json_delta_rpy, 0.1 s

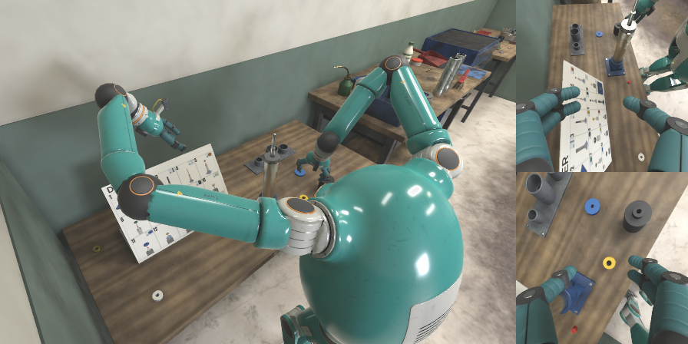R 390 -111 185, 36 -15 -92, -70 -69 -16, 75, tips 0 -46 145, 12 45 147, -12 46 147. L 495 368 409, 4 -64 -77, -100 -8 1, 57, tips 0 37 136, 12 -37 137, -12 -37 137. Base. Camera -243 507 921, 65 -38 -66, -47 -88 5

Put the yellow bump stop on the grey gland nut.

{"right": {"position": {"x": -0.4, "y": -0.2, "z": -23.0}, "rotation": {"roll": -2.6, "pitch": -0.2, "yaw": 5.5}}}
